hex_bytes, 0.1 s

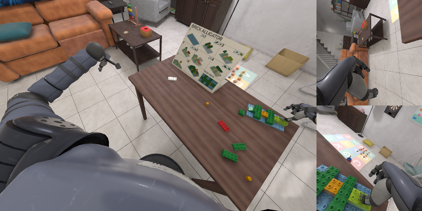R 716 524 279, -6 97 24, 54 -17 82, 37, tips 15 11 124, 15 82 125, 7 44 74, -10 40 66, -22 39 59. L -349 430 569, -56 82 11, -19 0 -98, 34, tips 15 -13 124, 15 -80 125, 6 -44 74, -10 -40 66, -21 -39 59. Base. Camera 573, 0 84 54, 100 0 0

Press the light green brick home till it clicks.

7F37F78338008008009D2800800800800800800800800800800800800800800800800800800800800800A62800800800800800800800800800800800800800800800800800800
